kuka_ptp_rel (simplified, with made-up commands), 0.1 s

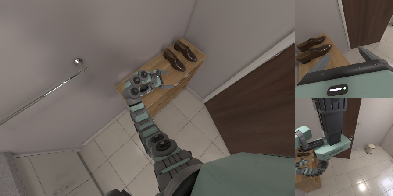R joints 37 9 -4 22 -70 -36 75, 332 -492 947, -56 -63 -54, -73 68 -3, 110. Torso joints 356. Base. Head -59 69. Camera 249 -48 1658, 19 -31 -93, -86 -52 0

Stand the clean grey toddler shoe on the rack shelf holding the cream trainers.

PTP_REL {A1 -0.93, A2 -0.25, A3 -1.57, A4 0.30, A5 -1.47, A6 0.18, A7 -0.73}
